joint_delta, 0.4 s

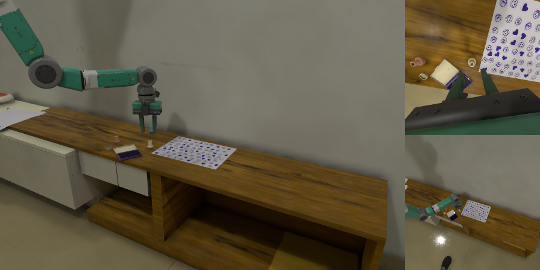R joints 31 14 2 75 -1 -89 -59, 388 -251 90, -1 0 -100, 43 -90 0, 38. Torso joints 23. Base. Camera -540 -1032 552, 81 46 -38, 49 -87 0

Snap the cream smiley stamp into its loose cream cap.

R494516497437500548502500
